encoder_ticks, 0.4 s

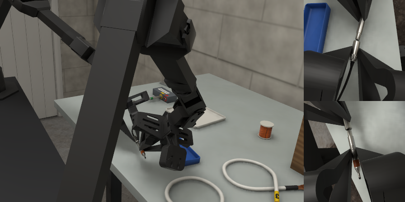R joints 35 28 101 49 53 114, 363 -112 848, -23 57 -79, 88 -22 -42, 8. L joints 55 37 83 25 27 109, 373 -46 845, 17 -57 -81, -93 19 -32, 10. Camera 15 -708 1264, 48 79 -39, 86 -50 5
2444,2363,3202,2602,2648,3350,8,2675,2474,2995,2334,2351,3287,10

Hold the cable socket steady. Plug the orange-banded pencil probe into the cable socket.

2446,2369,3192,2600,2650,3355,0,2674,2474,2994,2334,2351,3287,0
